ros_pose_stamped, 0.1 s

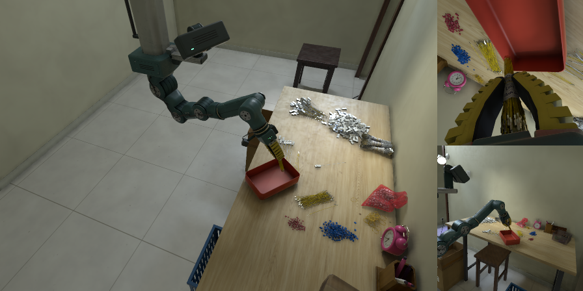R 621 -171 135, 61 -7 -79, -55 68 -48, 9. Base. Camera 679 -908 919, -28 64 -71, 93 38 -2
pose: {position: {x: 0.6211, y: -0.1713, z: 0.1353}, orientation: {x: -0.368, y: 0.872, z: -0.159, w: 0.281}}
gripper: {position: 0.0088}
base: {forward: 0.0000, left: 0.0000, turn_left: 0.000}

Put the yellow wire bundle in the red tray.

pose: {position: {x: 0.6211, y: -0.1713, z: 0.1353}, orientation: {x: -0.147, y: 0.935, z: -0.087, w: 0.311}}
gripper: {position: 0.0082}
